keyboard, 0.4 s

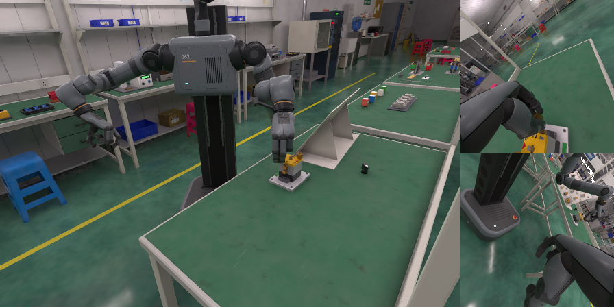R -516 402 889, -13 96 -23, 99 15 7, 36, tips 17 10 114, 27 82 115, 6 44 74, -13 40 67. L 132 376 698, 0 100 -5, 10 5 99, 10, tips 17 -34 124, 25 -60 124, 6 -61 125, -14 -43 56. Base. Camera 1163, -2 46 89, 100 5 0

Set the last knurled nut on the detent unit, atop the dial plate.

R> x1 L> d15 r7 w24 i1 e9 x10
